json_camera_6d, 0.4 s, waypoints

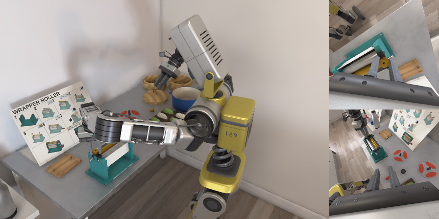R -33 -122 1410, -59 80 3, -53 -42 73, 24. L -304 182 1232, 1 86 52, -98 10 -15, 27. Base. Camera 1794, -1 -86 -51
{"right": {"position": [-0.033, -0.122, 1.410], "rotation": [-0.602, -0.415, -0.682, -0.535, -0.424, 0.731], "gripper": 0.024}, "left": {"position": [-0.304, 0.182, 1.232], "rotation": [0.183, 0.506, -0.843, -0.983, 0.101, -0.152], "gripper": 0.027}, "base": [0.000, 0.000, 0.000]}

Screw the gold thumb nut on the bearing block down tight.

{"right": {"position": [-0.033, -0.122, 1.410], "rotation": [-0.602, -0.415, -0.682, -0.535, -0.424, 0.731], "gripper": 0.024}, "left": {"position": [-0.304, 0.182, 1.232], "rotation": [-0.213, 0.505, -0.837, -0.977, -0.101, 0.188], "gripper": 0.022}, "base": [0.000, 0.000, 0.000]}
